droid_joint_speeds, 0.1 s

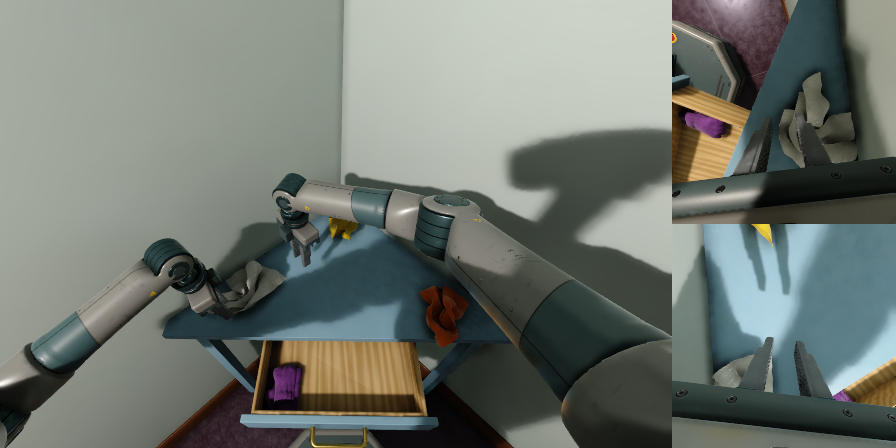R joints 66 -2 -88 64 -113 81 -64, 620 102 892, 0 0 -100, -76 -66 0, 33. L joints 15 45 -32 115 -132 92 -16, 473 300 867, 8 -12 -99, 83 55 0, 36. Torso joints 874. Base. Head 0 49. Camera 134 3 1597, 66 0 -75, 0 -100 0

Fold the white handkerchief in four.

[0.00, 0.00, 0.00, 0.00, 0.00, 0.00, 0.00, 0.74, 0.02, 0.00, -0.06, 0.00, -0.01, 0.01, -0.09, 0.72, 0.000, 0.000, 0.000, 0.00, 0.00, 0.00]
